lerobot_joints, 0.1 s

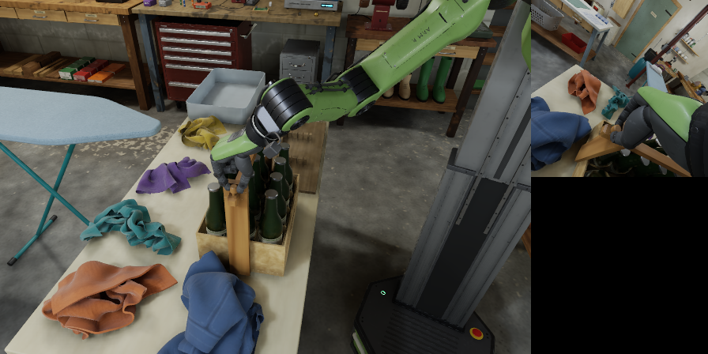R joints 25 38 84 -99 63, 510 -514 304, -5 -1 -100, 22 -97 0, 5, tips 16 32 124, 16 58 126, 6 45 63, -11 43 56. Torso joints 931. Base. Camera 976 -176 773, -69 -39 -61, -50 87 1
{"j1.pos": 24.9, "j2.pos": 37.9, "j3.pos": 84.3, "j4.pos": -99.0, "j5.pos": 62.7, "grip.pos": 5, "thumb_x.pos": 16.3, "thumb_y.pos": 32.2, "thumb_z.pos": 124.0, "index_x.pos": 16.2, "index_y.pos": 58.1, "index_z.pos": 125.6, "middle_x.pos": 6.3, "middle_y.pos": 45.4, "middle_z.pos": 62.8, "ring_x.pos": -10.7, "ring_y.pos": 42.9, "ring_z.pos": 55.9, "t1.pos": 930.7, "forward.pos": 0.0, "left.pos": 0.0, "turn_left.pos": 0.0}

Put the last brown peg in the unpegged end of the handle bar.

{"j1.pos": 24.5, "j2.pos": 37.8, "j3.pos": 83.9, "j4.pos": -97.9, "j5.pos": 62.8, "grip.pos": 0, "thumb_x.pos": 17.1, "thumb_y.pos": 43.3, "thumb_z.pos": 121.0, "index_x.pos": 17.8, "index_y.pos": 46.2, "index_z.pos": 121.6, "middle_x.pos": 6.3, "middle_y.pos": 45.4, "middle_z.pos": 62.8, "ring_x.pos": -10.2, "ring_y.pos": 42.5, "ring_z.pos": 56.2, "t1.pos": 930.7, "forward.pos": 0.0, "left.pos": 0.0, "turn_left.pos": 0.0}
